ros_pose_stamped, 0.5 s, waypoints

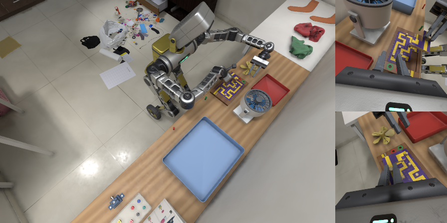R 398 198 127, 24 72 -65, 95 -32 0, 11. L 503 322 118, 14 -81 -58, -99 -16 -1, 29. Base. Camera 567 -647 1090, -28 30 -91, 72 69 1
right_pose: {position: {x: 0.3976, y: 0.1977, z: 0.1266}, orientation: {x: -0.736, y: -0.530, z: -0.342, w: 0.245}}
right_gripper: {position: 0.0105}
left_pose: {position: {x: 0.5033, y: 0.3223, z: 0.1184}, orientation: {x: 0.676, y: -0.575, z: 0.354, w: 0.295}}
left_gripper: {position: 0.0285}
base: {forward: 0.0000, left: 0.0000, turn_left: 0.000}

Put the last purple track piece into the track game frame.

right_pose: {position: {x: 0.3916, y: 0.2447, z: 0.0616}, orientation: {x: -0.712, y: -0.561, z: -0.333, w: 0.260}}
right_gripper: {position: 0.0000}
left_pose: {position: {x: 0.5033, y: 0.3223, z: 0.1185}, orientation: {x: 0.676, y: -0.575, z: 0.355, w: 0.295}}
base: {forward: -0.0001, left: 0.0000, turn_left: 0.000}
